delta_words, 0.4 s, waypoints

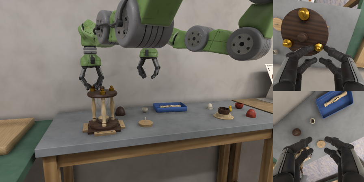R 63 107 948, -1 100 -1, 95 0 -31, 32, tips 19 -24 146, 18 24 146, -18 24 146, -18 -23 146. L -211 142 836, 0 100 0, -95 0 -31, 25, tips 18 21 147, 18 -20 147, -18 -10 143, -18 9 143. Base. Camera 334, 0 20 98, 100 1 0

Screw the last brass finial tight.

R right 0 open 1t500499500i500500500m500499500r500500500 L left 10 up 1 near 12 ccw 52 open 3t500501500i500498499m500490503r500512503 B500500500
